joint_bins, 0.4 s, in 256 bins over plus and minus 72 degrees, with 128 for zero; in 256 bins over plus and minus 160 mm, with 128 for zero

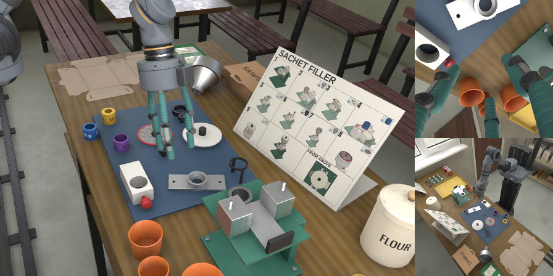R joints -6 6 36 124 -55 33 131, 522 -84 172, -1 -35 -94, 100 -9 2, 67. Torso joints 927. Base. Camera 206 -679 710, 45 66 -60, 85 -52 7

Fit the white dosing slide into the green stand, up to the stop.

142 124 123 141 199 101 85 134 128 128 128 128
